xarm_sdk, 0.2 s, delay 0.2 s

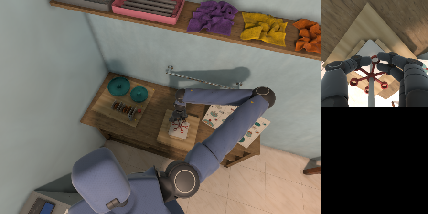R 528 -418 132, 5 -4 -100, 10 -99 4, 12, tips 0 -18 159, 15 15 160, -15 17 160. Base. Camera 25 -134 1371, 46 -13 -88, -27 -96 0
arm.set_servo_cartesian([528.1, -417.9, 132.3, 177.5, -2.4, 5.9])
arm.set_gripper_position(67)
arm.move_thumb(0.0, -18.5, 159.1)
arm.move_index(15.2, 15.3, 159.9)
arm.move_middle(-15.2, 16.6, 160.3)
base.move(0.0, 0.0, 0.0)

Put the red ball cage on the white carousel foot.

arm.set_servo_cartesian([528.2, -418.9, 86.1, 177.3, -2.8, 5.4])
arm.set_gripper_position(0)
arm.move_thumb(0.0, -14.7, 157.7)
arm.move_index(15.2, 11.5, 157.7)
arm.move_middle(-15.2, 12.3, 157.9)
